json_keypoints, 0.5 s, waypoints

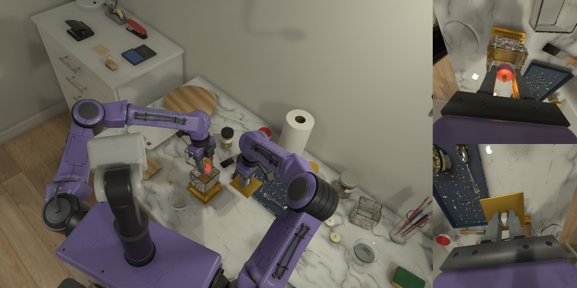R 514 -95 935, 0 0 -100, -96 28 0, 20. L 513 66 918, -6 -20 -98, 96 -28 0, 35. Base. Camera -162 -251 1954, 59 24 -77, 44 -90 5
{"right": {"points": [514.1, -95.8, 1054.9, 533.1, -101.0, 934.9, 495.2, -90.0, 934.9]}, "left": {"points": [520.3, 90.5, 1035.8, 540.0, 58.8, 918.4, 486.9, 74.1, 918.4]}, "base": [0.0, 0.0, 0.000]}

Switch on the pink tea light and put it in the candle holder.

{"right": {"points": [514.0, -95.8, 1055.1, 523.6, -98.3, 935.1, 504.4, -92.7, 935.1]}, "left": {"points": [519.9, 91.1, 980.1, 534.9, 60.9, 862.7, 491.1, 73.5, 862.8]}}
